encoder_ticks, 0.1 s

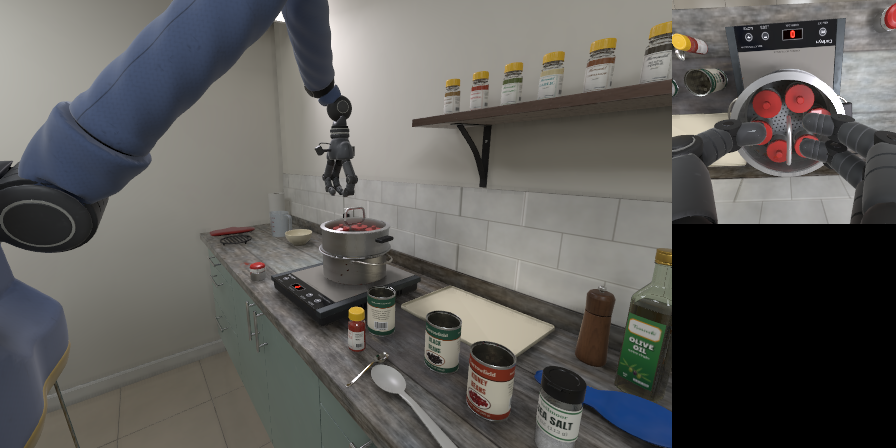R joints 23 138 -44 103 -67 40 79, 309 -875 348, 1 0 -100, 100 7 1, 36, tips 0 -30 159, 15 28 160, -15 28 160. Torso joints 702. Base. Camera -575 -478 468, 90 -38 -22, -40 -92 -3
2306,3622,1552,3217,1285,2498,2951,36,0,-30,159,15,28,160,-15,28,160,702,0,0,2048

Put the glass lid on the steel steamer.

done
